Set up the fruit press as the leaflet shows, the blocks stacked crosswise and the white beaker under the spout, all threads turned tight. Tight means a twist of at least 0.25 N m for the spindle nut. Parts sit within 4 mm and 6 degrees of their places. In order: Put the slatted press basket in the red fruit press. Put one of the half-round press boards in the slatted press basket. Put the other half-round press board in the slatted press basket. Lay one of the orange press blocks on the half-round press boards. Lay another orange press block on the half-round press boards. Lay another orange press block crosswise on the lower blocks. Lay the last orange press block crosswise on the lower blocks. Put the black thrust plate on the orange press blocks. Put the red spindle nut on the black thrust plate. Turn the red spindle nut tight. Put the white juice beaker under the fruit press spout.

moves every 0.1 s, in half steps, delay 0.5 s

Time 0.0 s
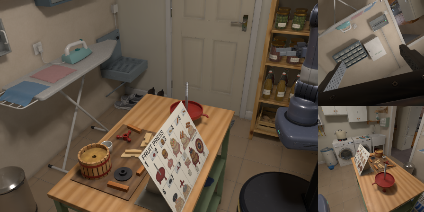C532 R649636594402508520478479405110e664575535

hold
R493502502497496497500
R482504504493490494500
R462508504489478487500
R436512506483466477500
R418514505481462470500
R408512502482462468500
R403510499486464469500
R391508496490464468500
R383506489494466467500
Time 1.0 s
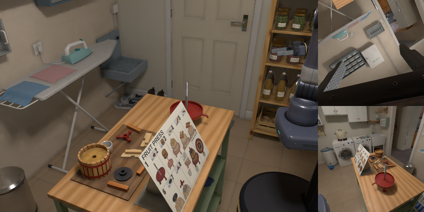C532 R641638594402519503491472404110e668575532

R377504481500470471500
R374502474505474474500
R375502471508478477500
R377504465509482482500
R376506460510484484500
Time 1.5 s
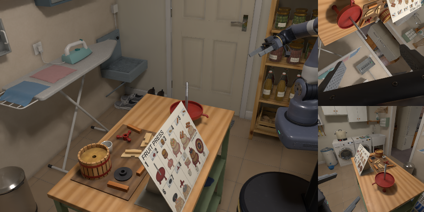C532 R613641593418546467514460409110e679574540

R375508456512486487500
R380510453513488489500
R381514451517488492500
R382520452519490493500
R380528453518492494500
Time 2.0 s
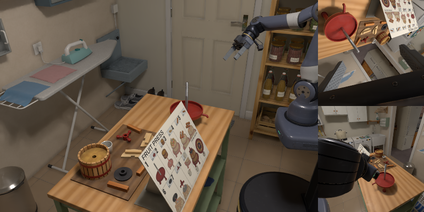C532 R580642585437564456525463411110e671574555

R383534458519494497500
R384542463521494497500
R384552469524496496500
R392560477523498498500
R402562488523498500500
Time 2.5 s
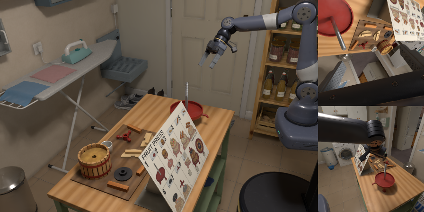C532 R547647572449576461531474409110e651578561

R418558497521500499500
R441544503515500500500
R467528506510500501500
R486512505
hold
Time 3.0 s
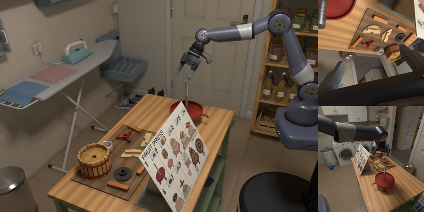C532 R518661565453585475535492407110e625590561

hold
hold
hold
hold
R503498503
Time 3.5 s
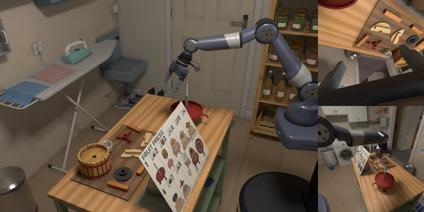C532 R509668565453587482535500406110e617597560

hold
R504496501
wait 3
R504490501e500490500
R504472501e500474500
R502456501e500462500
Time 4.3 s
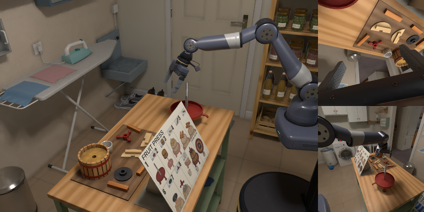C532 R509668565453586482535500406110e617596561

R502448501e500458500
R502452501e500458500
R502452501e500458500
R502458501e500458500
R504474501e498464499
R504490501e498480499
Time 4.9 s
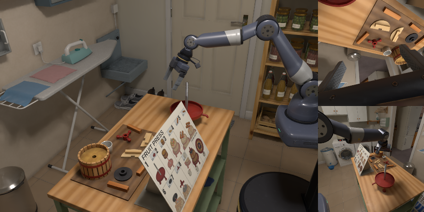C532 R509661565453586482535500406110e617589561

hold
hold
hold
hold
B500501500
